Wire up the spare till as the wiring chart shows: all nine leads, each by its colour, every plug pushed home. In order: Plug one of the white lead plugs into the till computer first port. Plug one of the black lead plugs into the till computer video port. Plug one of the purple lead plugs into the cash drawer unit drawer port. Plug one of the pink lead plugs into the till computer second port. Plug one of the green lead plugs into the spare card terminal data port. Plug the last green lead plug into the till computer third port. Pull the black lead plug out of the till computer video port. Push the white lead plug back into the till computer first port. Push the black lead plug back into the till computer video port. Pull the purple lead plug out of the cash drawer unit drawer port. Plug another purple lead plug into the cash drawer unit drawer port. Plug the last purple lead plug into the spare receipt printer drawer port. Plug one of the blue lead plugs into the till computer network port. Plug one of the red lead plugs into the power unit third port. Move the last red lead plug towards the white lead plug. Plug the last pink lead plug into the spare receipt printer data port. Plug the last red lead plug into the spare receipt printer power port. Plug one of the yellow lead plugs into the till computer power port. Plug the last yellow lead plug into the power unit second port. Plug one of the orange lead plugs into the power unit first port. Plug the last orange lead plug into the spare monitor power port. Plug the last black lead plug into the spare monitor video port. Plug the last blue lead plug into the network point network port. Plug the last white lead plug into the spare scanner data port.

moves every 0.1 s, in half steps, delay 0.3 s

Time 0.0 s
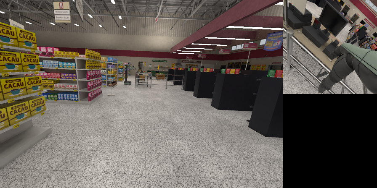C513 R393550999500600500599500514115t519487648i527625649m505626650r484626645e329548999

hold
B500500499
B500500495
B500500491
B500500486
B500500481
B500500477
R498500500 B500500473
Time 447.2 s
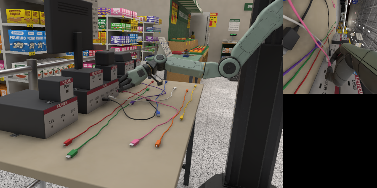C515 R477575534421559518472492404004t521540629i524570632m508554575r486552566e610538531

R488508505
R490504504
R492502502
R492500502
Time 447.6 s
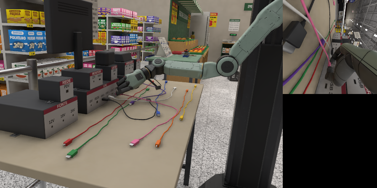C515 R474578535421559517471488405004t521540629i524570632m508554575r486552566e608537532

R492500502
R492498502
R494500502
R496500502t501511495i503487493r500500501
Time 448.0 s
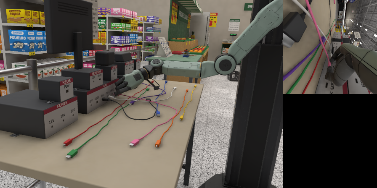C515 R472579535421559517471488405004t521540629i524570632m508554575r486552566e606535533

Rt501514493i503485491
Rt501516492i503483490
Rt501518491i503482488
Rt502520490i502480487
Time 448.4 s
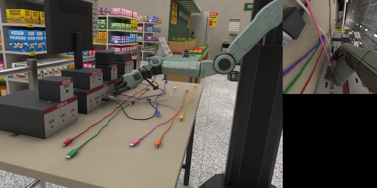C515 R471579536421559517471488405003t521540629i525570632m508554575r486552567e605534533

Rt503522488
Ri501480486
Ri502479486
R496498502500500502500
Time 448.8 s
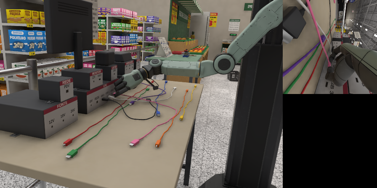C515 R471579536421559517471488405003t520540628i527569632m508554575r486552567e605534533

R494498504500500504500
R494498504500500504500
R492498504
R492498504500500502500
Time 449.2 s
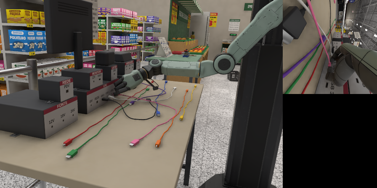C515 R471579535420558517471488405003t520540628i524570632m508554575r486552567e605534533

R490496504
R490496504
R490498504
R488498505
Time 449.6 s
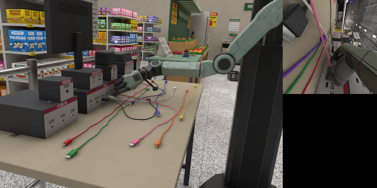C515 R471579536420557517471487405003t520540628i524570632m508554575r486552567e604534533

R486498507
hold
R486498507
R484498507
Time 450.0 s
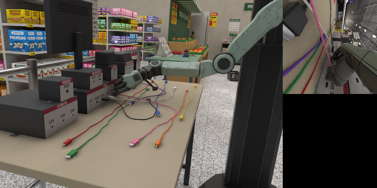C515 R471579536420557516472487405003t520540628i524570632m508554575r486552567e604534533

R484498507
R488498506
hold
hold
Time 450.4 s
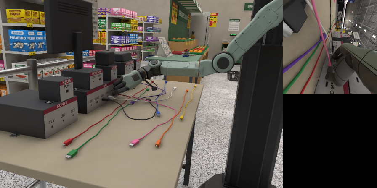C515 R469579536419557516472487405003t520540628i524570631m508554575r486552567e603533534

R494498504t502511495i502488493
R496498502t499500500i500499500
R498496502t500499500i500501500
R498494502t500499500
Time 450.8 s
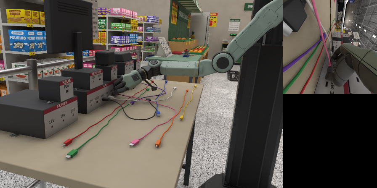C515 R469579536419557517471487405003t520540628i524570631m508554575r486552567e603533534

R500488502t500499500i500501500
R506480500t500499500i500501500
R518470495t500495500i499505499m500500501r500500501
R526460491500502498500t501494501i499508499m500499506r500498505
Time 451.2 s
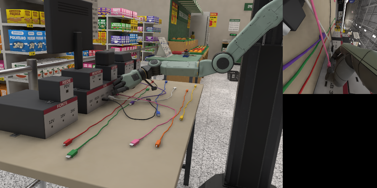C515 R469578536419557517471487405006t520538628i524572632m508554575r486552567e603533534

R531456483498510492500t501496500i499506499m500499507r500499506
R535456475495516484500t502500500m500500507r500499506
R535460469493522480500m500500507r500499506
R531464465491526478500m500500506r500498505
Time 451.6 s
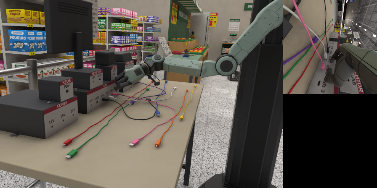C515 R474571535421558518469488406013t520533629i523578631m508553579r487551570e607536532

R526468459491526478500m500499505r500498505
R524470455489526478500
R522474451487526479500
R520478447487526481500
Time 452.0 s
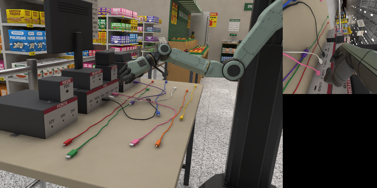C515 R482563528434571527452488413013t522534628i523579631m508553587r487549577e613540527

R516482445487526481500
R514484443485526481500
R512486443483526483500
R510490444483526483500
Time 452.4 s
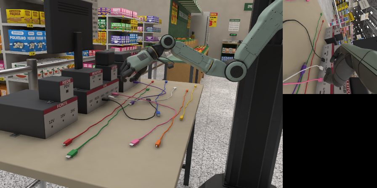C515 R487558517452582531434490426013t522534628i523579631m508552589r487548580e613540521

R508492444481526483500
R506492444481526485500
R506496444481524487500
R504496448482524489500
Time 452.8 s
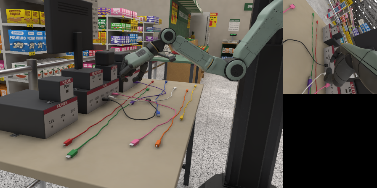C515 R491556505471591528419492442013t522534628i523579631m508552589r487548580e609538515

R503498466488516493500
hold
hold
hold
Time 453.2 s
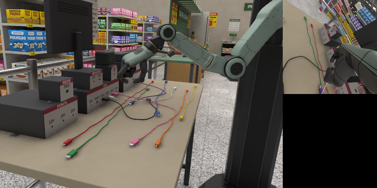C515 R492555493484597519409493459013t522534628i523579631m508552589r487548580e605536510

hold
hold
hold
R502498500
hold
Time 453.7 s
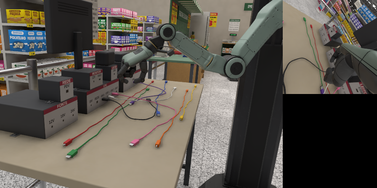C515 R492555492485597519409494460013t522534628i523579631m508552589r487548580e604535509

hold
hold
B502500500
B510500500
B521500500
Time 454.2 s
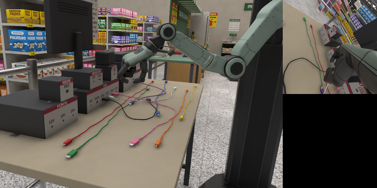C515 R493555492485597519409493460013t522534628i523579631m508552589r487548580e605535509

R498502494500500500500 B531500501
B541500502
R500502496 B548500502
B553500501
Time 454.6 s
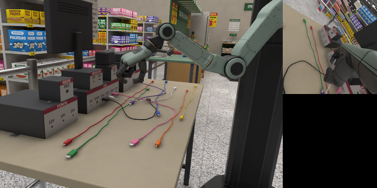C515 R491555487485597518409493460013t522534628i523579631m508552589r487548580e603535505

B555500501
B555500501
B553500501
B548500501
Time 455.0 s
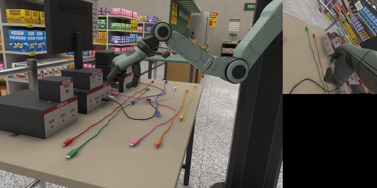C515 R484555465485597518409493460013t522534628i523579631m508552589r487548580e597535485

B540500501
B531500501
B521500500
B510500500
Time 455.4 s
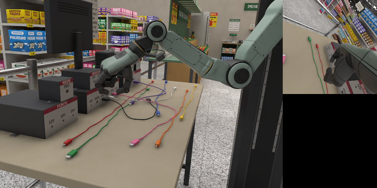C515 R478555442485597519409494460013t522534628i523579631m508552589r487548580e590535462

hold
hold
hold
hold
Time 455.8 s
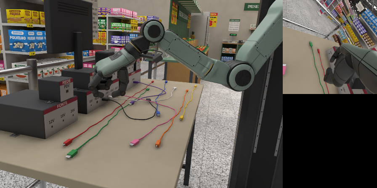C515 R475555434485597519409494459013t522534628i523579631m508552589r487548580e587535453

hold
hold
hold
R489502482490512496500
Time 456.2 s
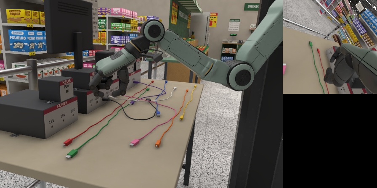C515 R476555435485597518409493459013t522534628i523579631m508552589r487548580e588535453

R479504465480524491500
R474506457478526491500
R474508459478526493500
R476510461476528495500
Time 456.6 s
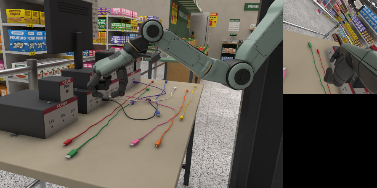C515 R475555433487598516407493463013t522534628i523579631m508552589r487548580e586535452

R476510463476528497500
R478514461476526497500
R478516461474526499500
R481522465474528501500
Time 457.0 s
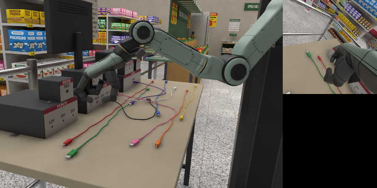C515 R469558423496600498401495488013t522534628i523579631m508552589r487548580e581530449

R483524467476528501500
R485528467476526503500
R485534469476526505500
R487540475476528505500
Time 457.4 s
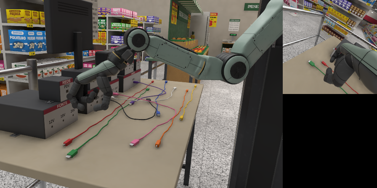C515 R464562413495598479401497510013t522534628i523579631m508552589r487548580e579528446

R491544480476528507500
R495550486480522507500
R498550490486514505500
R500532496494508504500
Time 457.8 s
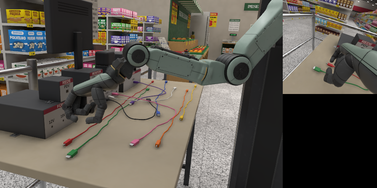C515 R460569406486592463405498531013t522534628i523579631m508552589r487548580e580529444

hold
hold
hold
R493510482500498500500
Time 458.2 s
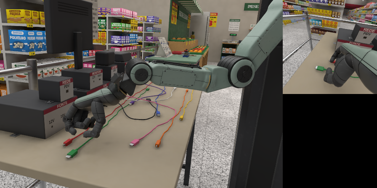C515 R459578404480588457408498540013t522534628i523579631m508552589r487548580e583531444

R489520466
R489526466500498500500
R491530474500496500500
R495528484
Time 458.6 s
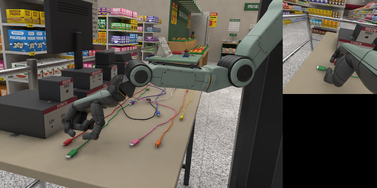C515 R459579401480588457408498539013t522534628i523579631m508552589r487548580e582530443

R498524492
R500524496500500500500
R500518498
Rt500500501
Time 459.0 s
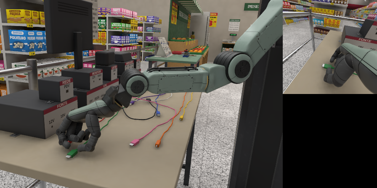C515 R457586396481588457407498537013t522534628i523579631m508552589r487548580e579526440

Ri500499500
hold
hold
R502508500t499502501i500497500
Rt499504501i500495500
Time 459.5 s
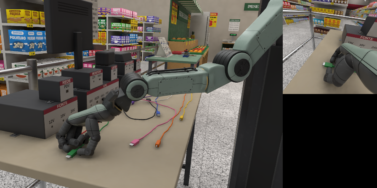C515 R457588396481588456407498537012t523535628i523579630m508552589r487548580e578525440

R500510500
Ri501495500
Ri501495500
Rt499502500i501495500
Rt499501499i500497498
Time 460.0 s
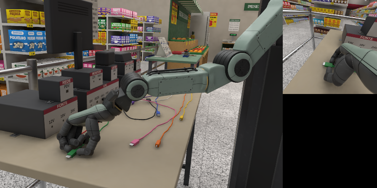C515 R457588396481588456407498537007t523537628i524574631m508552589r487548580e578525440

Rt500509496i502490494m500500497r500501497
Rt501517492i503484490m500500496r500500496
Rt501519491i503483489
Rt502521491i504481489m500500496r500500497
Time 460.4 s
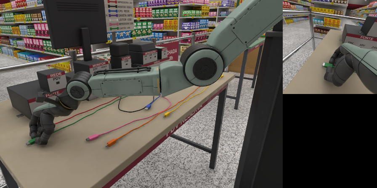C522 R408592380465588468430498571005t523538628i524571631m508552589r487548580e536530371

Rt501521491m500500496r500500497
Ri502480489m500500496r500500497
Ri504480488m500500496r500501497
R504496503m500500496r500501497
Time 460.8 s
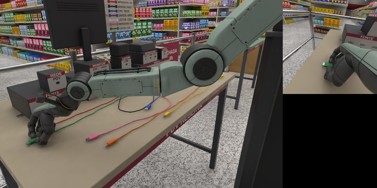C522 R408593380465588468430498571003t524539627i527570630m508552585r487548576e536530371

R507474505
R514448515500502500500t502519490i503481488m500501497r500501497
R529434528500508500500t502515493i502484491r500501497
R544434541500514500500t502518490i503481488m500501498
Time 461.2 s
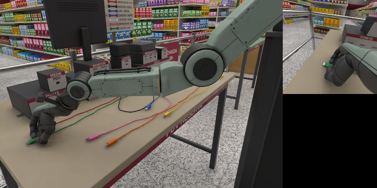C522 R408592380465588468430499571003t523540628i525570631m508552579r486549572e536530371

R557438552500520500500t503520489i504480487m500501499r500501498
R564448562500522500500
R569458569499522498500
R573464571499522498500r500501500
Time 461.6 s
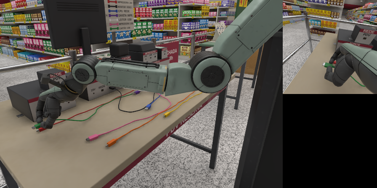C522 R414579386463588470435498576003t523540628i524570631m508553576r486550568e543536372

R574468573500524500500
R574474573500524500500
R574478573499522498500
R575482572499522498500
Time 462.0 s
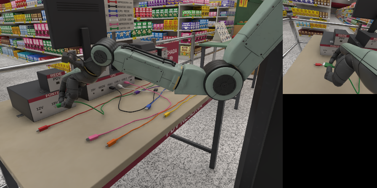C522 R429569401458588477449498586004t523540628i524570631m508554576r486551567e553542375

R576484574500524500500
R577486576500524500500
R576490574501524497500
R574492575501524497500
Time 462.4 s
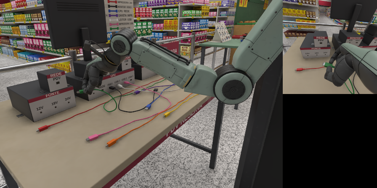C522 R445563418454587484464499593004t523540628i524570631m508554576r486552567e562547377

R575492577500524500500
R577494576500524500500
R576496574501524497500
R564498562501520497500
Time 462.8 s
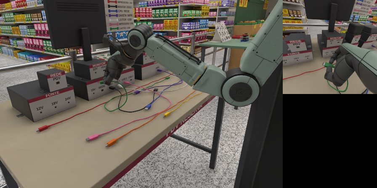C522 R461561435452587492482499598004t523540628i524570631m508554576r486552567e570550380

R534500533
R508500507500504500500t502519490
Rt502517491i504482489
R497500499502500499500t501513494i503486492m500500499r500500499
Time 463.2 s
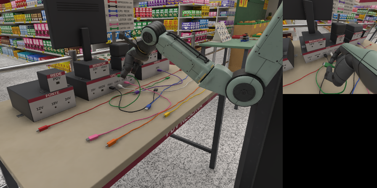C522 R477560451451587500499499600004t523540628i524570631m508554576r486552567e575551382

Rt501509496i502490494
hold
B497500500
B488500499
